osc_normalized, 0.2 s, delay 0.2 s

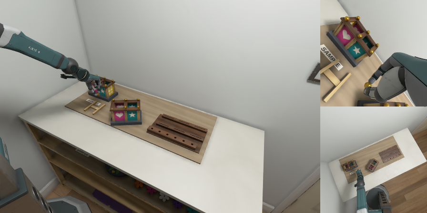R 200 -558 152, -16 -7 -99, 45 -90 0, 4, tips 15 33 124, 16 57 125, 7 45 62. Base. Camera -655 -270 724, 58 -53 -62, -65 -76 4

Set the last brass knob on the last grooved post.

[-0.282, -0.028, 0.008, 0.000, 0.012, -0.124, 1.00, 0.000, 0.000, 0.000, 0.000, 0.000, 0.000, 0.000, 0.000, 0.000, 0.000, 0.000, 0.000]
